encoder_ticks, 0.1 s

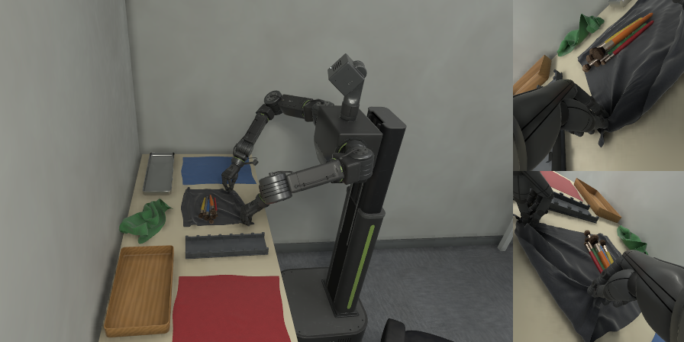R joints 75 62 -112 109 56 -16 28, 467 -183 45, 0 18 -98, 77 63 11, 0, tips 10 40 104, 18 38 104, 1 44 107, -11 38 102, -23 40 92. L joints 82 14 -128 113 27 -75 129, 412 9 14, 0 -6 -100, -100 -5 0, 0, tips 12 -36 105, 18 -45 106, 2 -43 106, -11 -38 102, -23 -40 92. Torso joints 737. Base. Camera 636 1297 1069, -16 -84 -52, -99 14 7
2906,2748,771,3285,2687,1864,2371,0,10,40,104,18,38,104,1,44,107,-11,38,102,-23,40,92,2978,2208,593,3335,2355,1196,3514,0,12,-36,105,18,-45,106,2,-43,106,-11,-38,102,-23,-40,92,737,0,0,2048

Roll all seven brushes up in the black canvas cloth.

2806,2788,871,3321,2543,1850,2485,0,16,69,89,15,23,96,4,30,101,-10,38,102,-23,40,92,2975,2209,592,3332,2354,1199,3515,0,16,-68,88,16,-26,97,4,-33,101,-11,-38,102,-23,-40,92,736,0,0,2048
